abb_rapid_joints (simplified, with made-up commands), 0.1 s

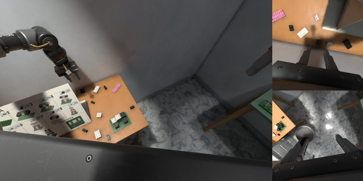R joints 159 47 -128 126 -81 44 147, 370 -350 522, 0 0 -100, 18 -98 0, 110. L joints 95 53 -114 86 -70 3 156, 532 459 189, 2 1 -100, -53 85 0, 40. Torso joints 836. Camera 120 7 739, 55 6 -83, 10 -99 0
T_ROB_R: MoveAbsJ [158.9,47.4,-127.7,126.2,-80.8,44.3,147.0], v10, fine, tool0;
T_ROB_R: g_MoveTo 110.0;
T_ROB_L: MoveAbsJ [94.9,52.5,-113.7,86.2,-70.0,3.1,155.9], v10, fine, tool0;
T_ROB_L: g_MoveTo 40.5;
Set_torso [835.5];

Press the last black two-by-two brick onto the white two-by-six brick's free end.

T_ROB_R: MoveAbsJ [158.8,47.4,-127.7,126.4,-80.7,44.2,147.2], v10, fine, tool0;
T_ROB_L: MoveAbsJ [89.0,50.9,-115.0,83.0,-62.1,-1.4,155.0], v300, fine, tool0;
